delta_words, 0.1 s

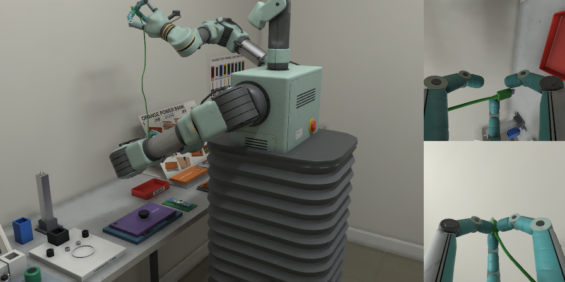R -266 -18 1482, -76 -42 49, -36 91 23, 10, tips 0 -10 131, 13 5 132, -13 5 132. L -256 486 1476, -79 34 51, 52 81 26, 36, tips 0 26 133, 23 -13 132, -22 -13 132. Base. Camera 679, 0 29 96, 100 0 0

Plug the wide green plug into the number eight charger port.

R right 0 tipaway 0 close 10t500515488i477489479m524488479 L right 8 up 2 near 4 open 1t500500500i500500500m500500500 B500500500
